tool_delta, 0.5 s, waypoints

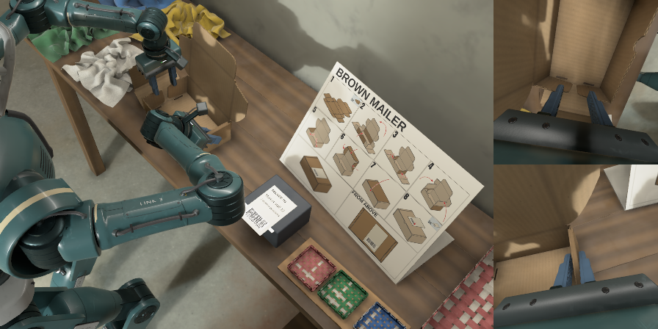R -88 1052 844, 56 71 42, 59 1 -81, 14. L -225 1019 995, 1 100 1, -79 1 -61, 45. Base. Camera 1094, 0 81 58, 100 0 0

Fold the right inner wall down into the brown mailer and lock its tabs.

R488501517495501496494 L500502516500500500503 B500500500
